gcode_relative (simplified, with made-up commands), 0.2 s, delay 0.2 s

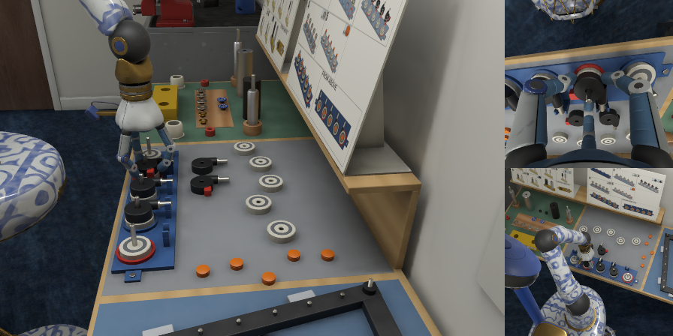R 379 97 37, 1 -1 -100, 60 80 -1, 43, tips 0 -29 146, 25 14 146, -26 15 146. Base. Camera 490 -719 479, 12 86 -49, 99 -13 1

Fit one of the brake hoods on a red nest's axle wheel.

G91 G1 X0.0 Y0.0 Z0.0 A0.0 B0.0 C0.0 S54.0
M100 (thumb) 0.0 -3.4 0.0
M100 (index) 2.2 1.4 0.0
M100 (middle) -2.3 1.3 0.0
